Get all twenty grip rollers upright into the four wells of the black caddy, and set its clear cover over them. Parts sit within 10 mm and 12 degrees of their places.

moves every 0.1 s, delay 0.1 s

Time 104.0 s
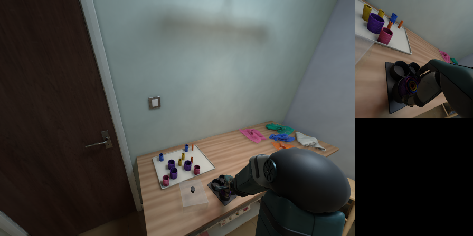C525 R571666363500600501529499596032t515514624i515577625m506545563e553539288

hold
Rt501509499i500492499
Rt500503500i500497500
Rt500499500i500501500
Rt500497500i501503500
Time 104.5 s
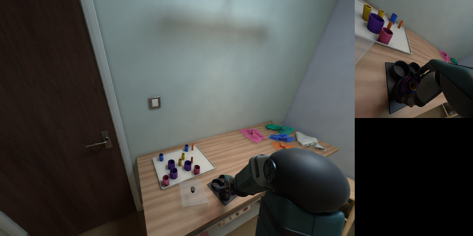C525 R571666363500600501529499596033t515514624i515578625m506545563e553539288

Rt500495500i500505500
Rt500494500i500507500m500499505
Rt500497500i500505500m500498507
Rm500499507
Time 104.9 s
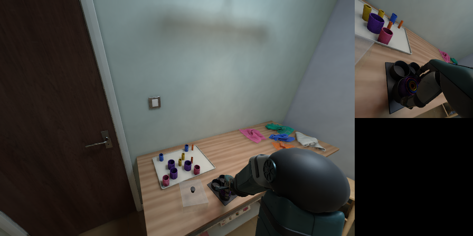C525 R571666363500600501529499596041t515508624i515585625m506543567e553539288

R500498500m500500506
R500491500m500501504
R499482500
R493470503500498500500m500500501
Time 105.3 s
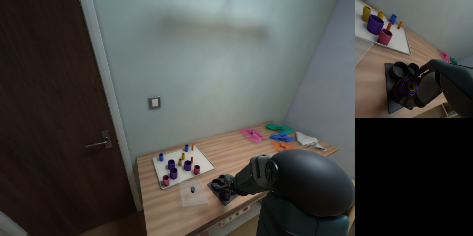C525 R571662363500600501529499596042t515508624i515586625m506544573e551538285

R483463507500495500500m500500501
R468471514500491500500
R455486520500488500500
R448496523500486500500
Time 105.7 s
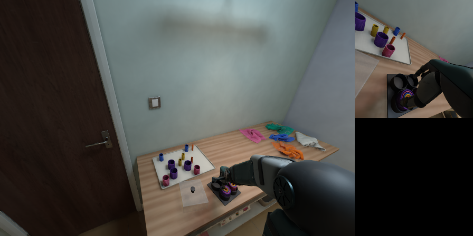C525 R562651367500600502520498598042t515508624i515586625m506544574e548535277

R445500523500486500500
R444500523500487501500
R444501524500487501500
R443501524500487501500
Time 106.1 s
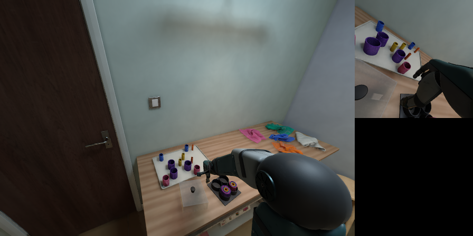C525 R540650377500600501500499600042t515508624i515586625m506544574e544537282

R443500523501488501500
R444500522501489501500
R444501522500489501500
R444502523500490500500
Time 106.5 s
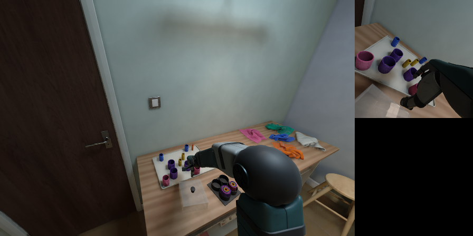C525 R518650387500600501483499599042t515508624i515586625m506544574e539540291

R446503522501491500500
R454507518501492501500
R465510514501494501500
R479510508
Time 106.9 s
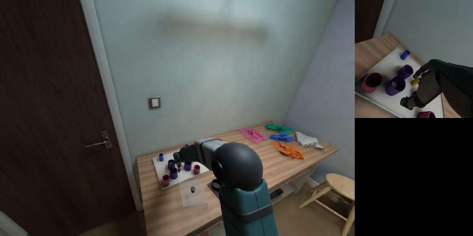C525 R498652395500600501470499595042t515508624i515586625m506544574e531545300

R490508503
R496504500500500500500
hold
R500500500500500500500
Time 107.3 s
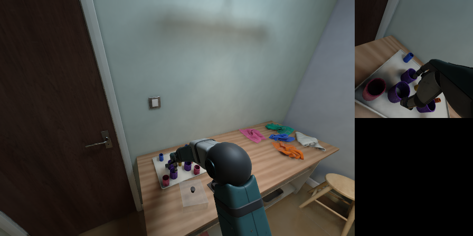C525 R494655397500600501469499595042t515508624i515586625m506544574e529548304

R500500500
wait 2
R500507500
R500514499
R500521500
R500523500
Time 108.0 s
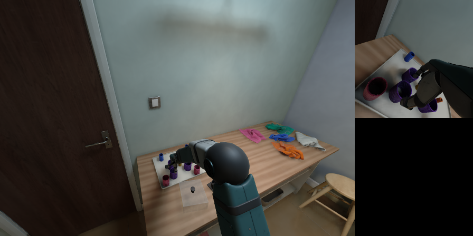C525 R494659397499600501469499595042t515508624i515586625m506544574e528550307

R500519500
R500512500
R500505500
hold
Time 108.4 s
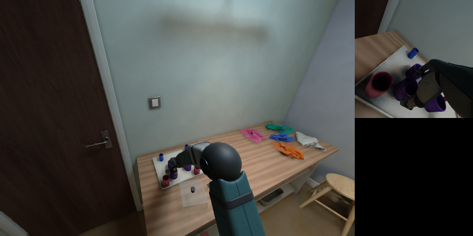C525 R494666397499600501469499595042t515508624i515586625m506544574e527552310

R500500500
hold
Rt500505500i500495500
hold
Ri500495500
Rt500503500i500495500
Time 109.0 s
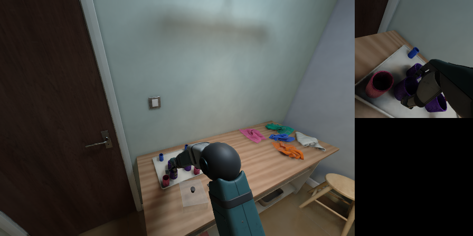C525 R494666397499600501469499595037t515511624i515582625m506544574e527552310

Rt500503500i500495500
Rt500499500i500499500
Rt500503500i500497500
Rt500508499i500493499m500500497
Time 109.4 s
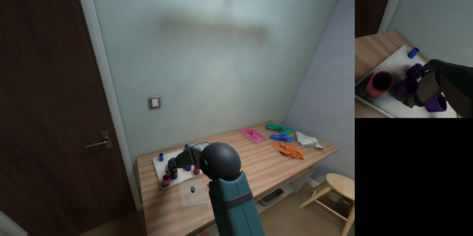C525 R494666397499600501469499595034t515512624i515579625m506544574e527552310

R500499500t501511499i501490499
R500492500m500500497
R500483500t500511499i501489499m500500497
R500469500m500500497
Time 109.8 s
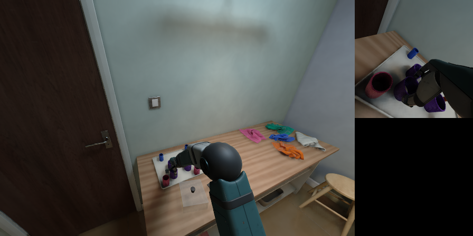C525 R494664397499600501469499595032t515514624i515577625m506544571e527552309

R503458499m500500497
R516459495500502500500m500500497
R530468491500505500500
R542481489500508500500t501512499m500500497
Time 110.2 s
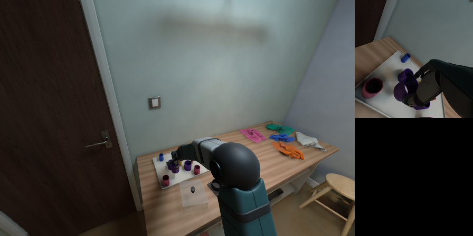C525 R500646395499600502472498596032t515514624i515577625m506544567e532544298

R549492487499509500500
R552498487499510500500
R553500487500510500500m500501498
R554500486500510499500
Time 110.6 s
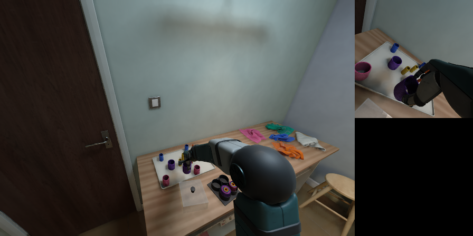C525 R518644390499600502484498599032t515514624i515577626m506544564e537540292

R555500486500511499500
R554500487500511500500
R554500487499512500500
R555500486499512500500
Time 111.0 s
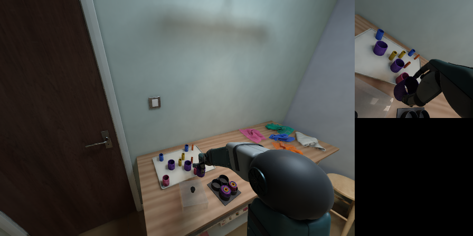C525 R540644384500600502500498600032t515514624i515578626m506545563e543537285

R555500486500512499500
R555500486500512499500
R555500486500513499500
R554501486500513500500
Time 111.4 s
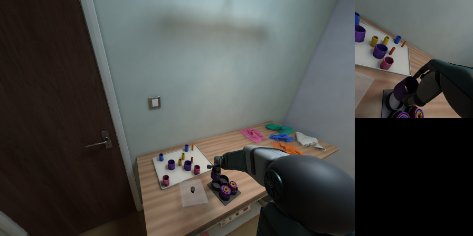C525 R562644378500600502519498598032t515514624i515578626m506545563e547536281

R552500486500512499500
R545500489500510499500
R536500491499508499500
R524500494499505500500
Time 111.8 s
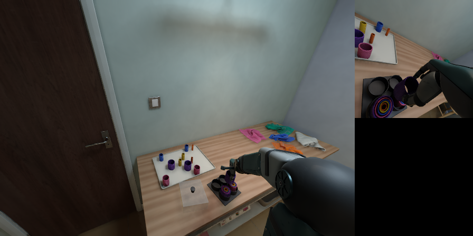C525 R580644373500600502534498594032t515514624i515578626m506545563e551536279

R514499497500503499500
R506500498
hold
hold
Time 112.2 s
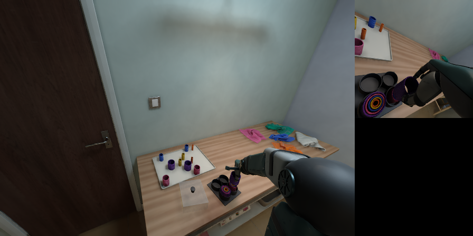C525 R585644371501600501538498593032t515514624i515578626m506545563e552536279

hold
hold
R501506500
R501513500500501501500
R500517500
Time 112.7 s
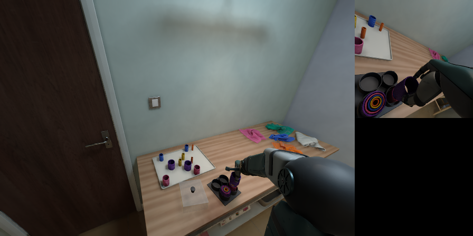C525 R586646371501600502538498593032t515514624i515578626m506545563e552536280

R500517499
R500520499
R500525499
R500528500
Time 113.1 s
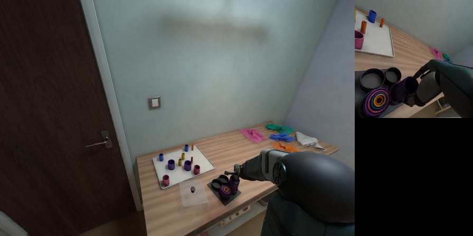C525 R586656371500600501539499592032t515514624i515578626m506545563e555539287

R500526500500500500500
R500520500
R500513500t500511498i501489498
hold
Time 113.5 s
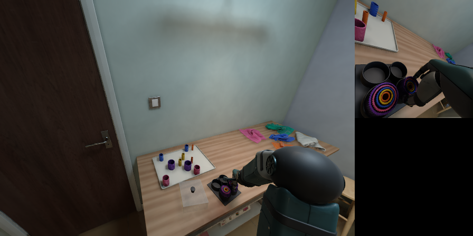C525 R586664371500600501539499592032t515514624i515578626m506545563e558541292

R500501500
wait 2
Rt500506500i501495500
Rt500500501i500500501
Rt500498500i500502500
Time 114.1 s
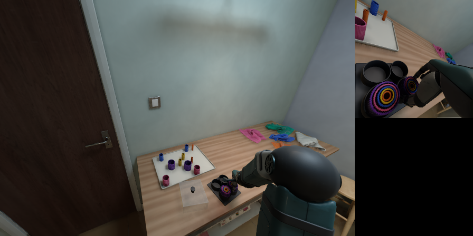C525 R586665371500600501539499592032t515514624i515577625m506545563e558542294

Rt500496500i500504500
Rt500494499i500507499m500499503
Rt500496500m500500506
Ri500503500m500500506
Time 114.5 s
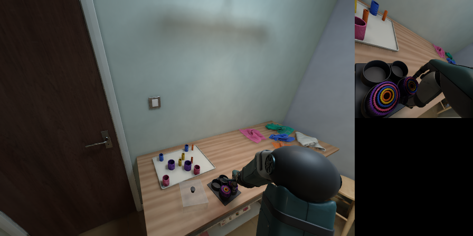C525 R586665371500600501539499592039t515510624i515582625m506544564e558542294

Rm500500506
R500496500m500499505
R500489500m500499504
R495482505500498500500
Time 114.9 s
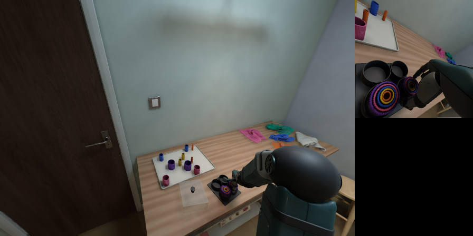C525 R585665371500600501539499592042t515507624i515586625m506544572e558542293

R486476513500496500500
R477478523500493500500
R468487531500491500500
R464495536500490500500
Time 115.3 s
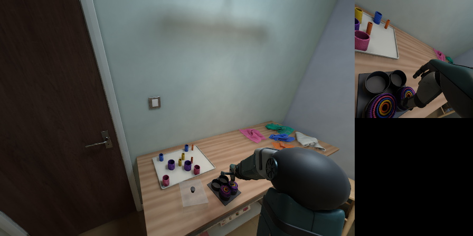C525 R580656376500600501533499594042t515507624i515585625m506543574e554540290

R462499537501490500500m500500501
R461500537501490500500
R460500537501491500500
R460500537501491500500
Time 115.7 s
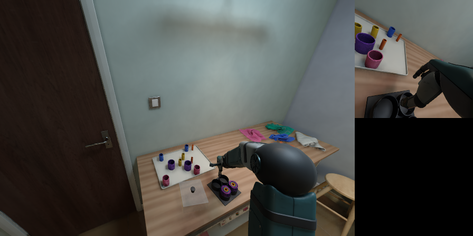C525 R565655391500600501519498598042t515507624i515585625m506543574e551543298

R461500536501492500500
R461500536501492500500
R461500536501493500500
R462500536501493500500
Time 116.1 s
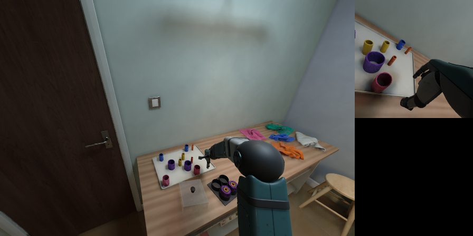C525 R549655407500600502506498600042t515508624i515585625m506543575e547549307

R463500535501493500500
R467500531501494500500
R473500525501496500500
R481500517501497501500
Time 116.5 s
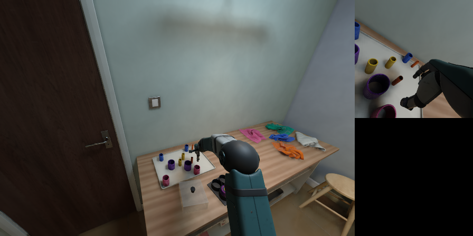C525 R535655422500600502496498600042t515507624i515585625m506543575e542556317

R488500509
R495499504
hold
R499500500
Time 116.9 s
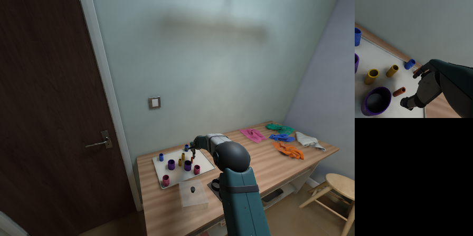C525 R529655427500600503494497600042t515507624i515585625m506543575e540560320

hold
R500500500
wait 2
R500502500t500511500i500488500
R500504500t500512500
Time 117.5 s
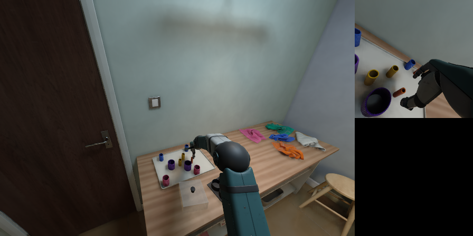C525 R529655427500600503494497600041t515508624i515585626m506543575e540560320

R500504500t500511500i500489500
R500504500t500509500i500494500
R500505500t500508500i500494500
R500505500t500502500i500495500
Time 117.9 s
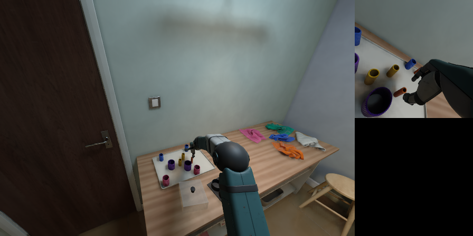C525 R529656427500600503494497600021t515522625i515572626m506543575e540560321

R500504499t501504500
R500504499t500503499i500495499m500500499
R500505500t500502500i500499500m500501500
R500505500t500501500
